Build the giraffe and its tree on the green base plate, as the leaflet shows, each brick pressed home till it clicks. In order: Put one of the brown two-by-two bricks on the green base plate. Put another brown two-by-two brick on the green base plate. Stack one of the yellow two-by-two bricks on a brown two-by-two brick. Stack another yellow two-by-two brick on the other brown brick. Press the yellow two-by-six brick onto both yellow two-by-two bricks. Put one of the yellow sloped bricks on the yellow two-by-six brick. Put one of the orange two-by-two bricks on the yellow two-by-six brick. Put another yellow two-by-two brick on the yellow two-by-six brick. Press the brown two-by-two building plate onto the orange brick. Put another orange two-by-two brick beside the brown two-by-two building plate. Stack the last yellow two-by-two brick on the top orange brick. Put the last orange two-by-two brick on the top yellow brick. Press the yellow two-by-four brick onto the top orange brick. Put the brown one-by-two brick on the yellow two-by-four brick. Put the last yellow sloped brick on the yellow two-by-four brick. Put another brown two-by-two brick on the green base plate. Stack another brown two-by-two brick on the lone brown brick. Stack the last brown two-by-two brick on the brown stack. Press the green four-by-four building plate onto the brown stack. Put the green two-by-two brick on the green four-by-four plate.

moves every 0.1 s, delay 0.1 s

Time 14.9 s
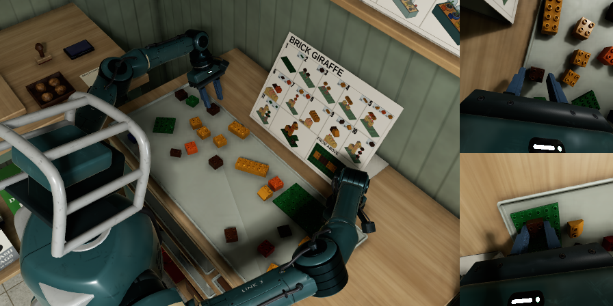C550 R568781415500600500425500434031e538703350 L485775532523594475427500431043e423712491

hold
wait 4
R500502498 L499505500
R500501496500499500500 L498510499
R500502496 L499513499500499500500
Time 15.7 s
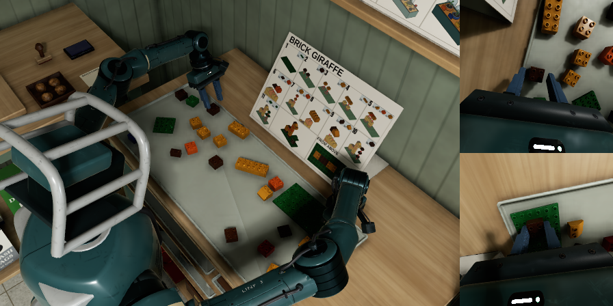C550 R568781414500600500425500433031e539702349 L484777532523594475427500431043e422713491

R500504499 L500512499
R500508500 L500509500
R500513500 L500507500
R500513500
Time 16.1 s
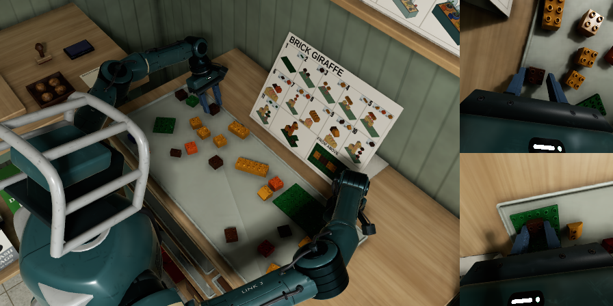C550 R568782414500600500425500433031e539703349 L484781532524594476428500431043e422715491

R500510500
R500506500
R500502500
R500501500
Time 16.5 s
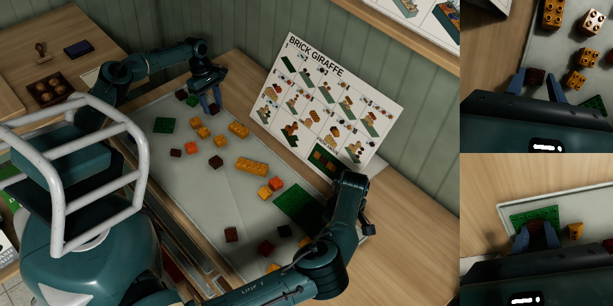C550 R568782414500600500425500433031e539703349 L484782532524594476428500431043e422715491

hold
hold
R500501500500500500513 L500500500500500500460
L500500500500500500460
L500500500500500500460
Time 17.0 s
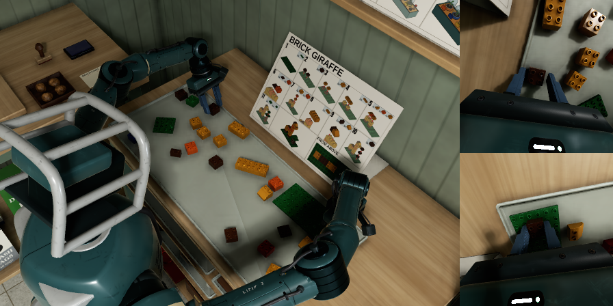C550 R568782414500600500426500433035e539703349 L484782532524594476428500431042e422715491

L500500500500500500467
hold
hold
R500496501 L501495500
R500490501 L501486500
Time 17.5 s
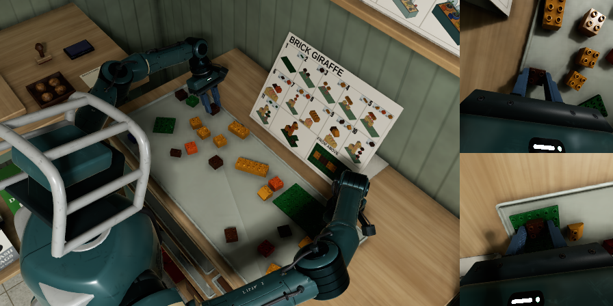C550 R568782414500600500425500433044e539703349 L484782532524594476428500431030e422715491

R498485499 L504478494
R495484496 L510476484
R491484494500499500500 L518481473e494484501
R487486492500497500500 L526490463499501500500e499487499
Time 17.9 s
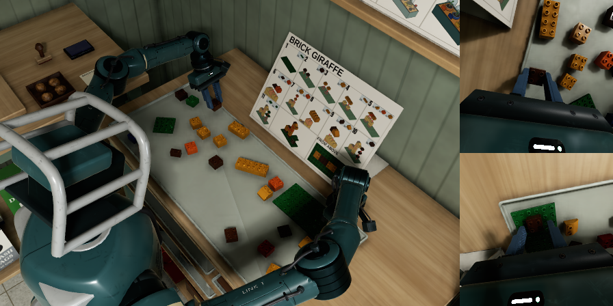C550 R567776413500600500426500433044e539699347 L487774529524594476428500431030e420711491

R482489489500496500500 L530497457e503490498
R477493485500495500500 L531500455e507494498
R473496482500494500500 L531500456e511495497
R471498481500493501500 L531501455500501499500e514494496
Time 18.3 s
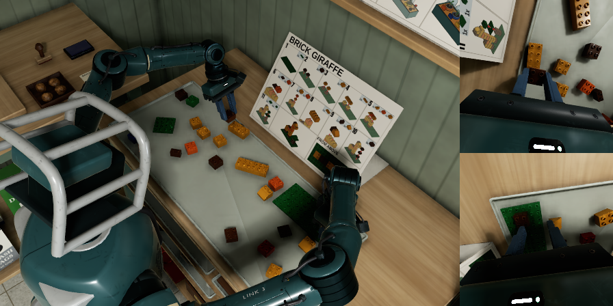C550 R558771407501600500430501428044e540691338 L500771509523594475427500431030e422706490

R470500481499493501500 L531501455e517495495
R470502481499493500500 L530501455e521497494
R470502481500492500500e502498481 L530501456e524496492
R469501481500492501500e503501481 L531501455499501500500e526496489
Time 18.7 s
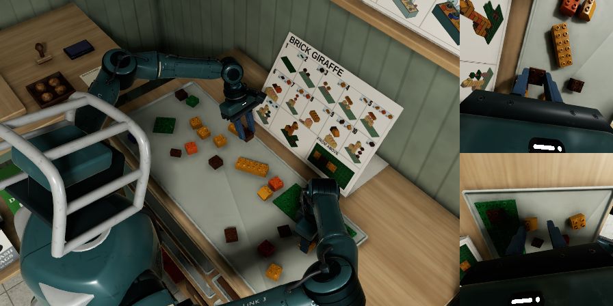C550 R544772399501600500439500421044e540687329 L514772489523594475427500432030e431703487

R471502482500493501500 L531501455e527498488
R474502484500494500500 L531501456e529499486
R477503485499495500500 L531501456500501499500e531497483
R481503488 L531501455
